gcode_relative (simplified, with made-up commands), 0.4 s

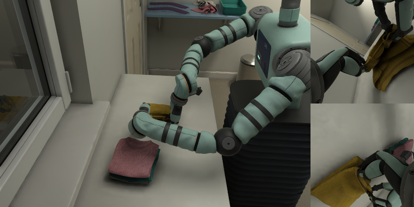R 457 139 858, 34 -60 -72, 4 78 -62, 1, tips 13 34 104, 17 47 105, 4 46 105. L 566 134 858, 18 -52 -83, 5 85 -52, 0, tips 13 -36 102, 18 -50 105, 3 -48 104. Base. Camera 450 1002 1542, 6 -81 -58, -100 -8 1

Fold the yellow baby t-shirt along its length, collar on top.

T1 G91 G1 X0.7 Y9.3 Z-11.6 A-1.2 B0.2 C-0.1 S0.0
T2 G91 G1 X0.9 Y8.8 Z-11.4 A-1.7 B0.2 C0.0 S0.0
